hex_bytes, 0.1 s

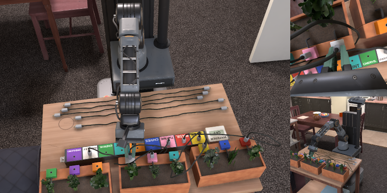R -51 1011 541, -1 88 -48, -100 -1 2, 13. Base. Camera 1886, 0 79 61, 100 0 0

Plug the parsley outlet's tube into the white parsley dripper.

8038027ED8217637F3FF6800800800
